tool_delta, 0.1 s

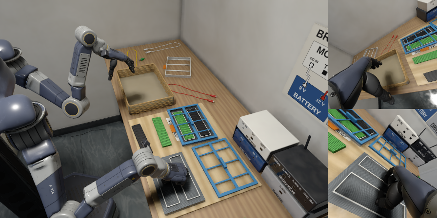R 39 786 433, 0 100 1, 94 0 33, 17, tips 17 24 107, 17 68 108, 6 44 65, -10 40 58, -21 40 53. L -200 558 847, 0 100 0, -83 0 -56, 96, tips 15 12 123, 21 -106 124, 4 -106 125, -13 -107 122, -28 -104 102. Base. Camera 804, 0 68 73, 100 0 0

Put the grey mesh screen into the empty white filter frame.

R500500475500500500485t500505498i501492497m500500498r500500500l500501498 L500500500500500500500
